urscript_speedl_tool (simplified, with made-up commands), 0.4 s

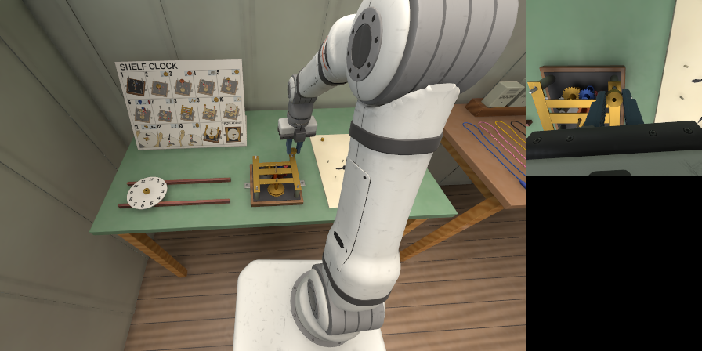R 104 522 508, 0 100 0, 99 0 14, 23. Camera 625, 0 80 61, 100 0 0

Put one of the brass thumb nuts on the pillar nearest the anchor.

speedl(in_tool([0.000, -0.001, 0.001, 0.00, 0.00, -2.03]), a=5)
rq_move(254)
